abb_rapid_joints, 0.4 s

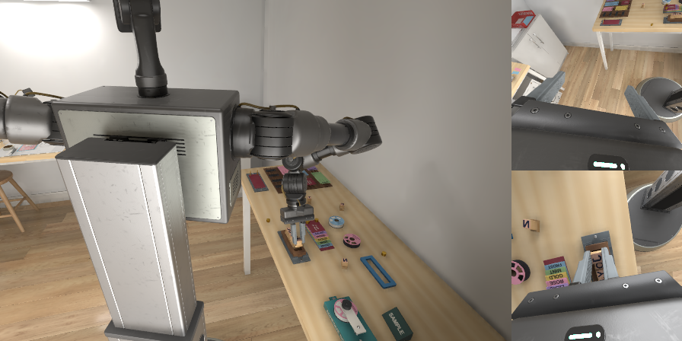R joints 76 48 -121 124 -73 -15 143, 259 -357 870, -31 -13 -94, -38 93 0, 19. L joints 66 126 -71 128 -29 35 -134, 309 497 1218, 60 -52 -61, -80 -47 -39, 110. Torso joints 848. Base. Camera -548 -306 1561, 88 12 -46, 13 -99 1
T_ROB_R: MoveAbsJ [75.6,48.1,-120.6,124.1,-72.6,-14.9,143.3], vmax, fine, tool0;
T_ROB_R: g_MoveTo 18.9;
T_ROB_L: MoveAbsJ [66.1,126.2,-71.3,127.6,-29.3,35.0,-134.1], vmax, fine, tool0;
T_ROB_L: g_MoveTo 110.0;
Set_torso [848.3];
Set_base [0.0,0.0,0.0];

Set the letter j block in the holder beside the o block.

T_ROB_R: MoveAbsJ [72.6,47.2,-120.7,120.2,-70.6,-16.4,140.5], vmax, fine, tool0;
T_ROB_R: g_MoveTo 0.0;
